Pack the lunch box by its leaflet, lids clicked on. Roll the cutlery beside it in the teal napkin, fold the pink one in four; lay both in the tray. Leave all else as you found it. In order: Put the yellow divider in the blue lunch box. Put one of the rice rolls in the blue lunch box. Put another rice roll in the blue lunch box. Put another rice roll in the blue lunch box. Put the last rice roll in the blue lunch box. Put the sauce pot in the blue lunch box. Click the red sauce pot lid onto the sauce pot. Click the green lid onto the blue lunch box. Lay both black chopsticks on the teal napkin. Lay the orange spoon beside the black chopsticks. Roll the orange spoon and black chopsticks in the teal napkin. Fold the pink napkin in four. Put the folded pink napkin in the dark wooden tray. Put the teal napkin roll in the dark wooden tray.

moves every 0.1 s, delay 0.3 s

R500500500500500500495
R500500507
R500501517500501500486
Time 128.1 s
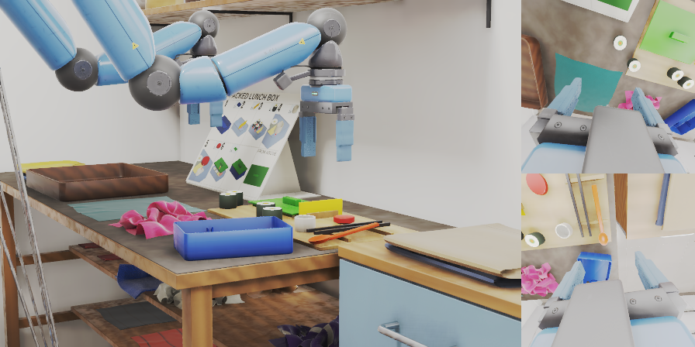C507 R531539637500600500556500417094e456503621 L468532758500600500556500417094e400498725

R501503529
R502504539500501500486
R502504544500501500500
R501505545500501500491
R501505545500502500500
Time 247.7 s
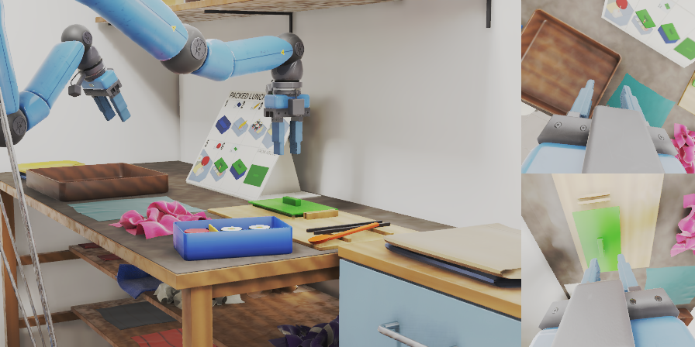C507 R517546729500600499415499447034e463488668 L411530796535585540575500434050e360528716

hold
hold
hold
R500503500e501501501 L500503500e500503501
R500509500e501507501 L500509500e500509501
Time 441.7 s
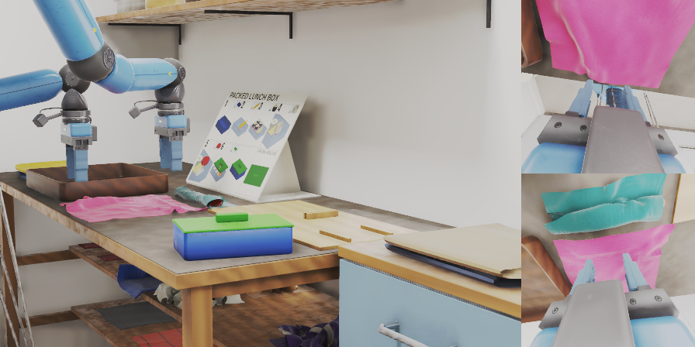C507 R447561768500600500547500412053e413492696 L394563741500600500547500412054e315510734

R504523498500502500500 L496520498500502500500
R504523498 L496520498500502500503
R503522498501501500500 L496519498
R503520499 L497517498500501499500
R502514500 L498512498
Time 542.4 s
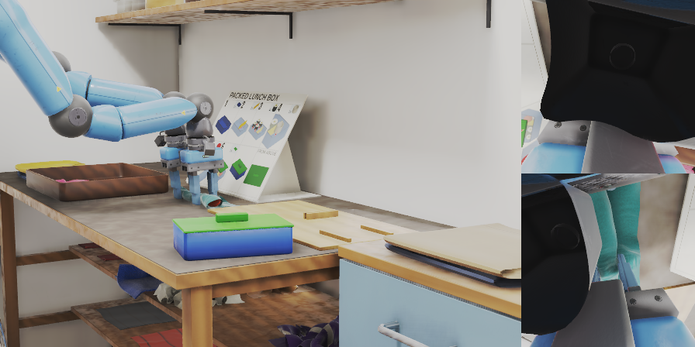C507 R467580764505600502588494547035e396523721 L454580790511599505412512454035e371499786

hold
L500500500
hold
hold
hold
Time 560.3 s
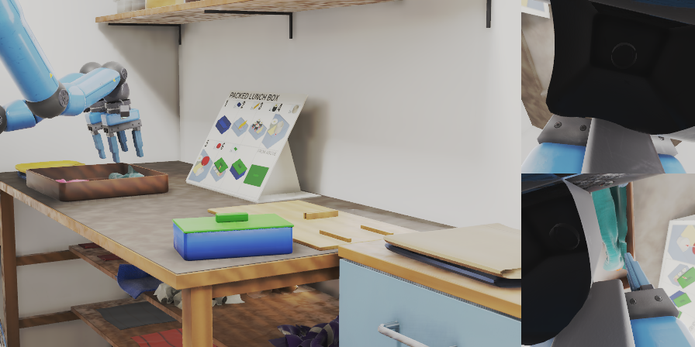C507 R410558831516598509585482549073e375516751 L395558856522597512416525452073e322531805

R497495499500500499500 L498494499
R499499500
R500500500
hold
R500500500500500500493 L500499500500500500493
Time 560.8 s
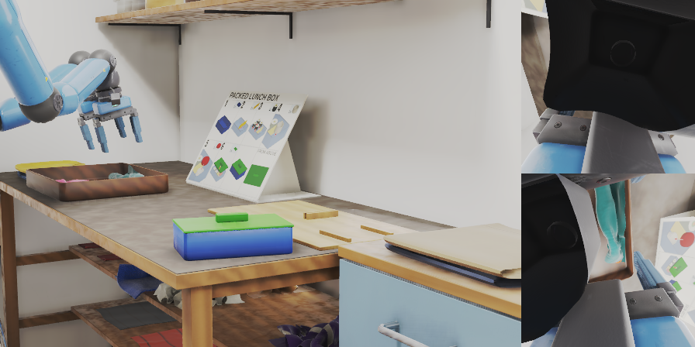C507 R407552829520597511585477548089e373517750 L393551854526596514417529452089e321532804

R499501498 L499500499
R499502497500500500479 L498502499500500500480
R499504495 L497504500
R499505494500501500466 L497505500500501501474
R499505494 L497506500
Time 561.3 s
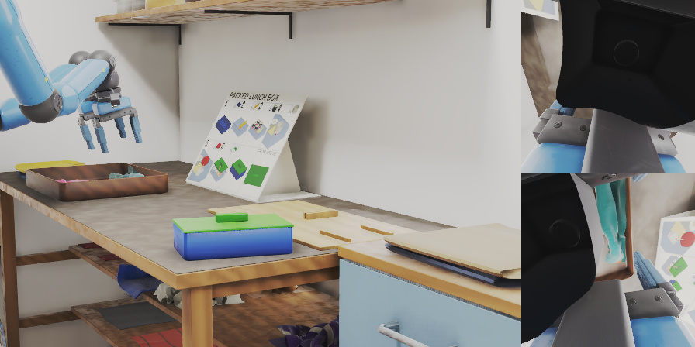C507 R407552829520597511585477548089e373517750 L392552854525596514417529452088e321532804

R498505494500501499476 L496506500500501501486
R498505494 L496506500
R498505494501500500486 L496505499500501500486
R499505493501501500500 L496505499
R499506493500501500486 L497506500499500501486
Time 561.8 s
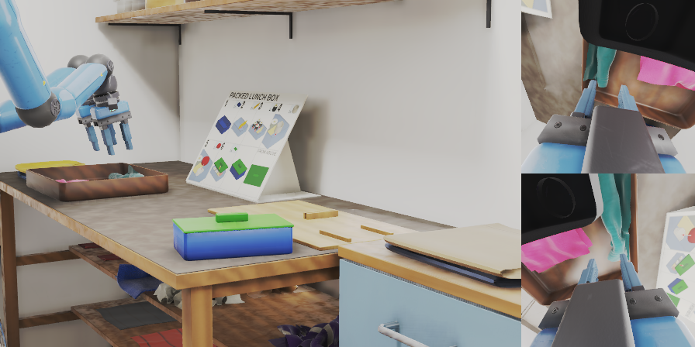C507 R406555825521597510585477547042e371520746 L390555855524596513416528454042e319532803

R498505494 L497506500499501501500
R498506494500501499491 L497506500500501501491
R499507494 L496507500
R500508494 L497509500
R503513493 L499513501499500501500
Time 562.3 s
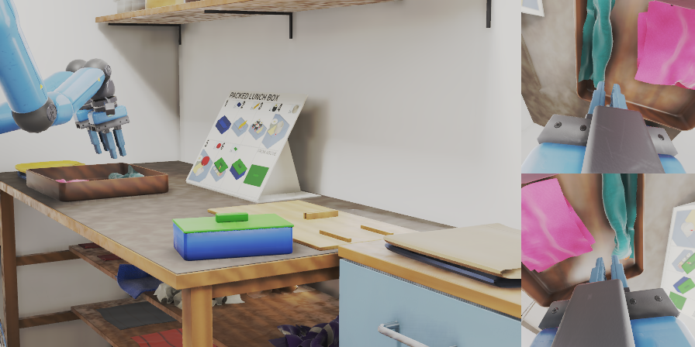C507 R405558822521597511586476546008e370522743 L389558854524596512415527455008e317533802

R505519493 L501518503
R505520494 L503520503500500501500
R504519496 L502519502500500501500
R503516497500500501500 L501515501499500501500
R501513499 L500513501499500501500
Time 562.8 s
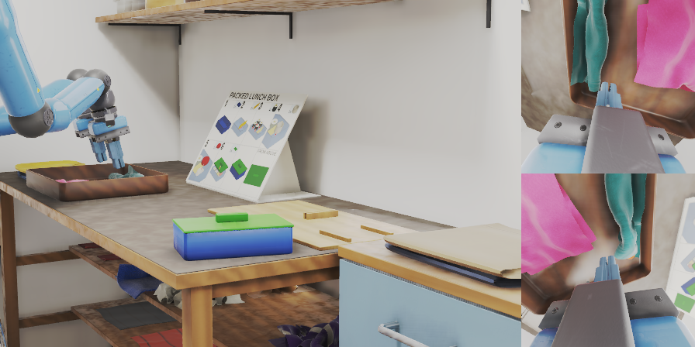C507 R407566819522597511586476545002e370525739 L388566855522597511414525454003e316533801

R500512500499500501500 L500512500
R500512500499500501500 L501512500500500501500
R501510501500500501500 L502512501
R502510501500500502500 L503510502499500501500
R504506502 L504506502
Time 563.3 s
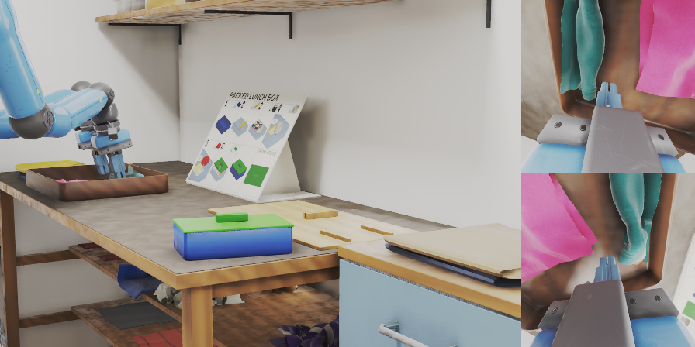C507 R408575818520597510586478546002e370526737 L389575856520598510414522454003e316533801

R506501503 L506502503
R506499503 L506499503
R506498503 L506498503
R506497503 L506498503
R506497503 L506498503
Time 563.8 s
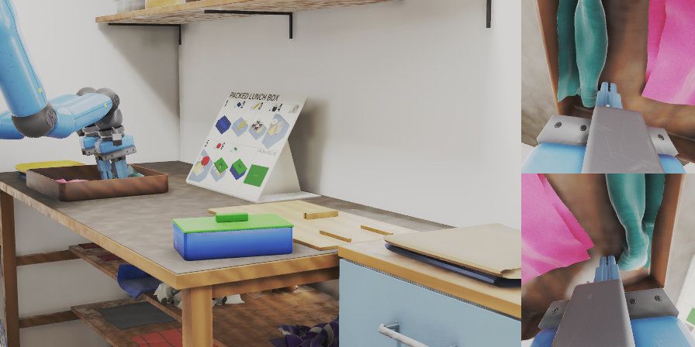C507 R410577819518598510587479546002e371525738 L391578857519598509414521454003e318533803

R506498503 L506497503
R506497503 L507497503
R506496503 L506497503
R505496503 L505497503
R505496503 L506496503
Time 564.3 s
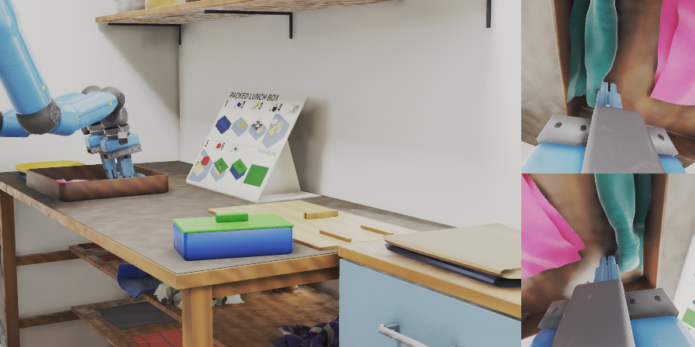C507 R413576821518598510587479546002e373523740 L395577859519598509414521454003e321531805

R506496503 L506496503
R505497502 L504498502
R503498502 L503499501
hold
R500499500
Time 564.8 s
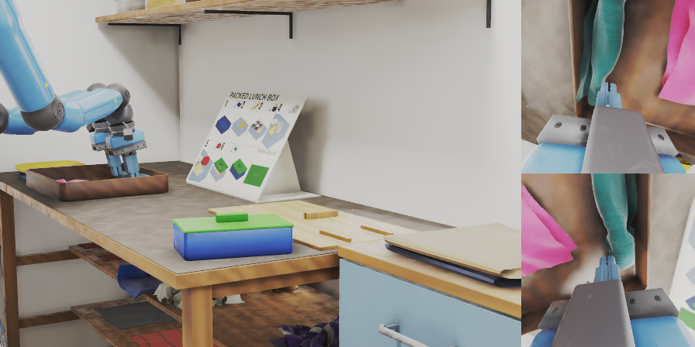C507 R416574822518598510587479546002e375521743 L398575861519598509414521454003e324530807

hold
hold
hold
R501500500 L501500501
R502500501 L503500502
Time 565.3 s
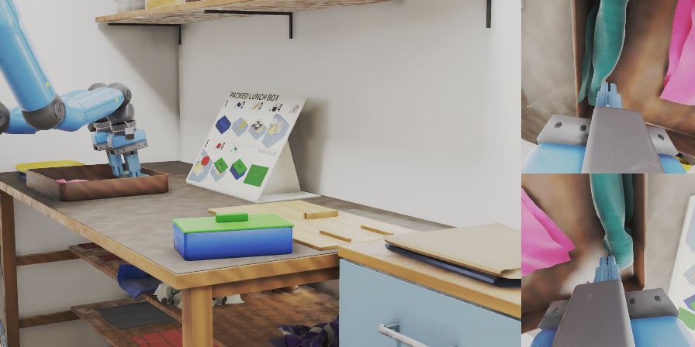C507 R417574823518598510587479546002e376521743 L398575861519598509414521454003e325530807

R503500502 L504500502
R504500502 L505501502
R504500502 L505501503
R504500502 L505501503
R503500502 L504500502
R502499501 L503500501
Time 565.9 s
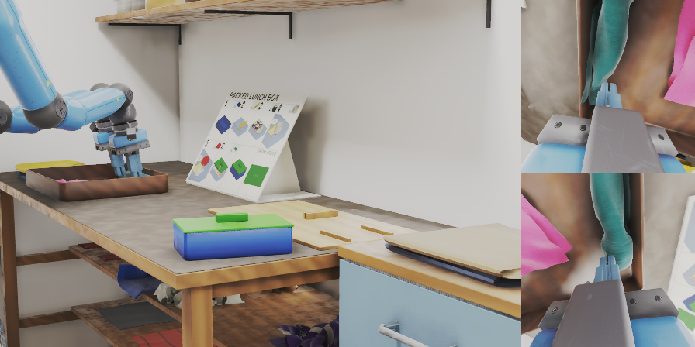C507 R418574823518598510587479546002e376520744 L400575862519598509414521454003e326529808

L502500501
hold
R500500500
hold
hold
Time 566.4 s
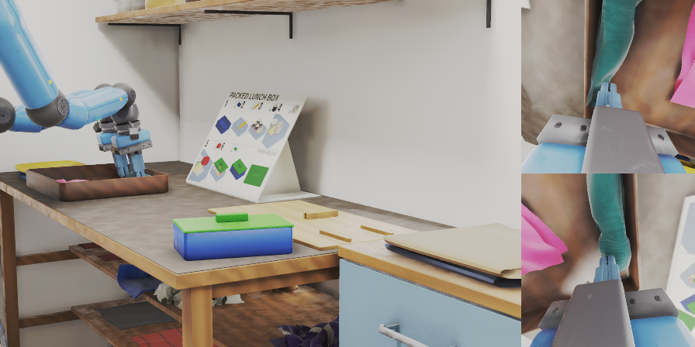C507 R420574824518598510587479546002e377519745 L402576863519598509414521454002e328528810

R500497500 L500497500
R500495500 L500494500
R500492500 L500491500
R500490500 L500489499
R500490500 L500488500
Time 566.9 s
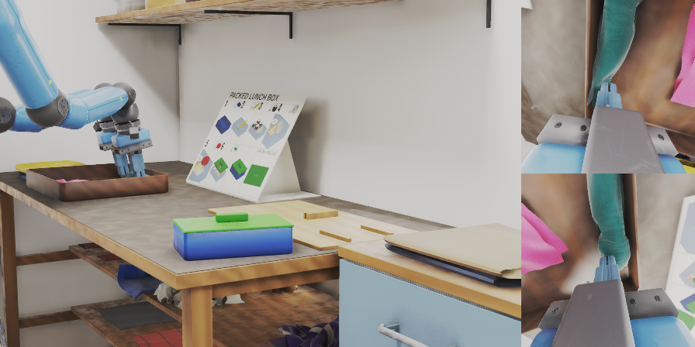C507 R420573824518598510587479546002e377519745 L402575863519598509414521454003e328528810

R500490500 L499488500
R500490500 L499488499
R499490499500500500523 L498488499500500500523
R496486498500500499500 L496485498
R494482498500500499540 L493481497501500499540
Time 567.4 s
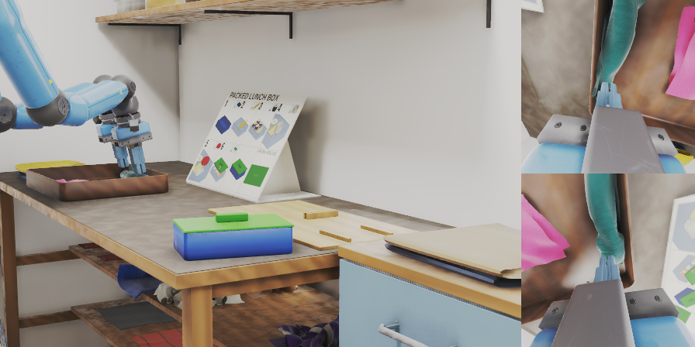C507 R420568824518598510587479546002e377519746 L402569863519598510414521454003e329527810

R493480498500500499540 L491479495502500498540
R491479497500500499540 L489480494501500497540
R491479496501500499540 L489480494501500497540
R492480497501500499540 L489480494501500498540
R493485498500500499500 L492484495501500499530
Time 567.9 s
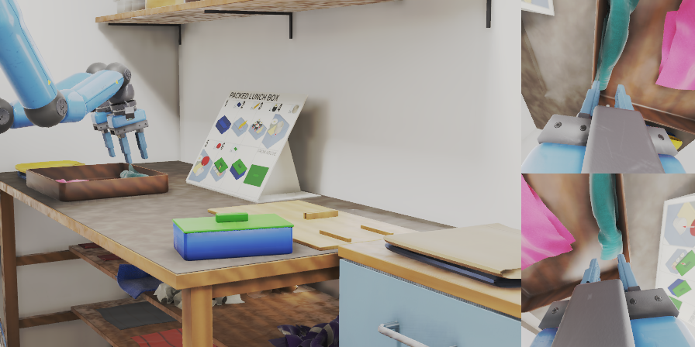C507 R417559823520598510586478545042e376520745 L399559861521597511414524454038e327528809

R495490499 L495490497501500499500
R498495499 L497495499
hold
hold
hold
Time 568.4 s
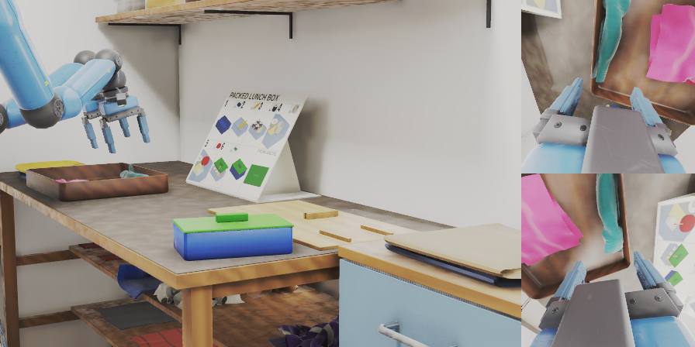C507 R413551822521597511586476545089e374520745 L394551859525596513415528455090e324530807

R499496490501500497500 L494496497501500498500
R498491478503500495500 L487492494502500496500
R496488467504500493500 L479488492503500493500
R496485460505500491500 L475485490504500492500
R495485457505500490500 L473484489505500491500
R496485457505500490503 L474484489505500491503
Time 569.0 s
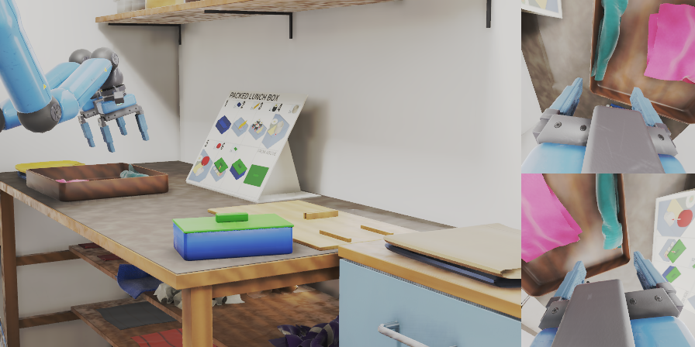C507 R413549818525596513585472545089e372523741 L392549858527595514416531455090e321531805

R497484457504500491500 L474485490505500492500
R497484457504500491504 L474485490505500492504
R496485457505501490500 L474484490504500491500
R496485458505501490500 L475484490504500492500
R497487467503500492500 L480488492504500494500
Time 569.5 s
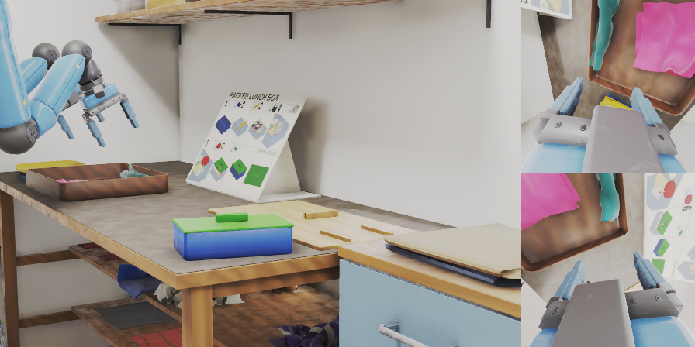C507 R411541795541588522578453541089e364533719 L377541852543588523423548459090e305536794

R498491478502500495500 L486492495503500495500
R500497490 L494497498
R501500498 L499500500
hold
hold
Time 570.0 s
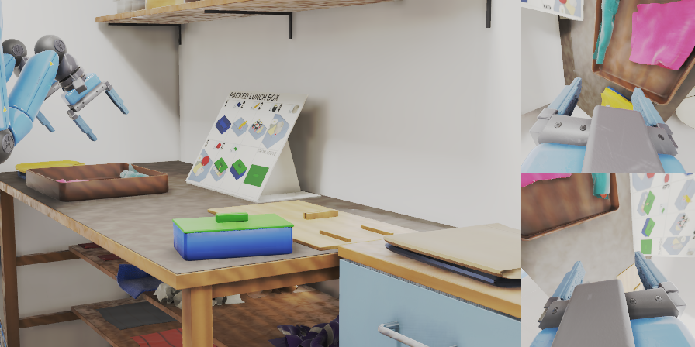C507 R409533775554579529570439537093e357537699 L365533847554579529430562463094e294537782

hold
hold
hold
hold
hold
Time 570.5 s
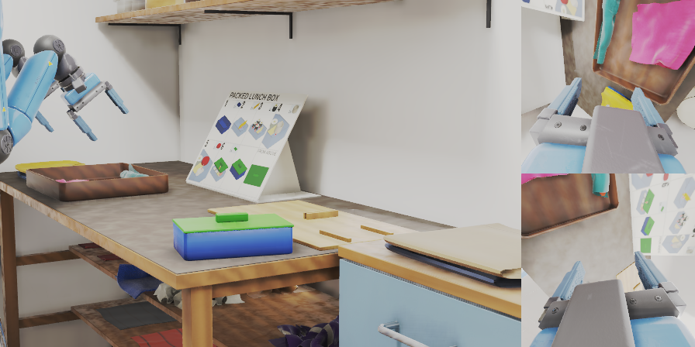C507 R409533775554579528570439537093e357537699 L365533847555579529430562463094e293537782

hold
hold
hold
hold
hold
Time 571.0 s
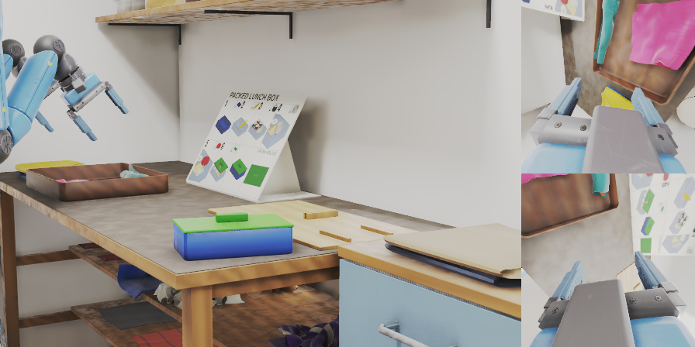C507 R409533775554579528570439537093e357537699 L365533847555579529430562463094e293537782

hold
hold
hold
hold
hold
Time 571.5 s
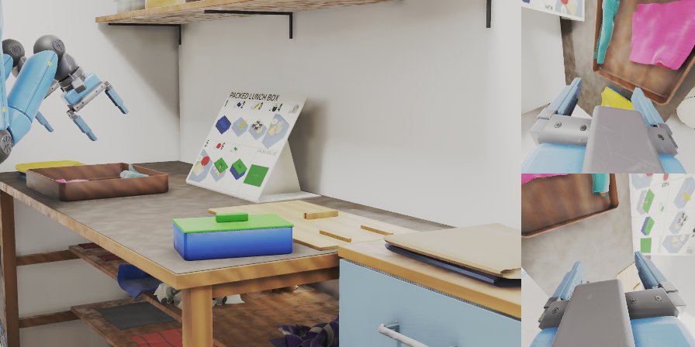C507 R409533775554579528570439537093e357537699 L365533847555579529430562463094e293537782

done
